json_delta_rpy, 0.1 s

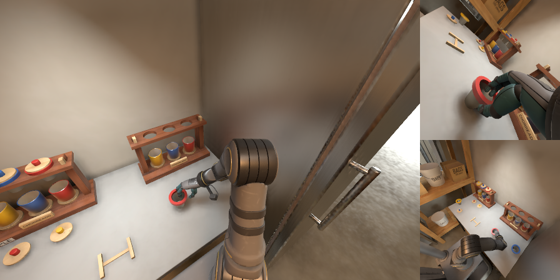R 409 -19 78, 14 20 -97, 58 78 24, 29, tips 13 19 104, 20 60 105, 5 60 105. Base. Camera 12 112 710, 66 -42 -62, -54 -84 0

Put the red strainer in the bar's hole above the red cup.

{"arm": {"position": {"x": 0.3, "y": 0.1, "z": -1.1}}}
